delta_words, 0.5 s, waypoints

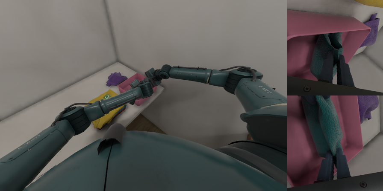R 11 466 527, -52 72 46, -54 -69 48, 7. L -57 465 448, -33 67 66, -62 -68 39, 9. Base. Head -14 50. Camera 1335, 0 77 64, 100 0 0

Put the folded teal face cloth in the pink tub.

R right 18 down 18 near 15 tipaway 1 tipleft 1 close 2 L right 18 down 18 near 16 tipaway 1 tipleft 1 close 3 B500500500
